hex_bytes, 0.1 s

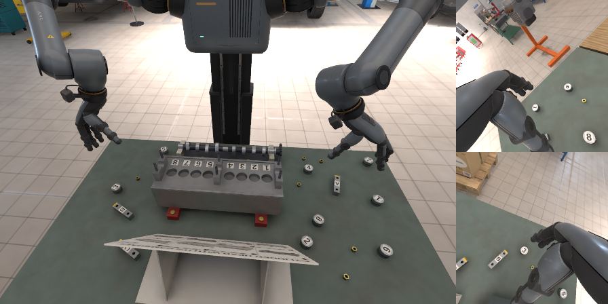R -372 439 502, 33 91 -25, -88 39 27, 96, tips 17 -13 122, 29 106 123, 6 107 125, -18 107 121. L 329 433 418, 0 100 0, -96 0 26, 96, tips 17 13 122, 29 -106 123, 6 -107 125, -18 -107 121. Base. Camera 704, -1 69 72, 100 2 0

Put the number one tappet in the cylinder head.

8438867D87107886CC000800800800800800800800800800800800800800800800800800800000800800800800800800800800800800800800800800800
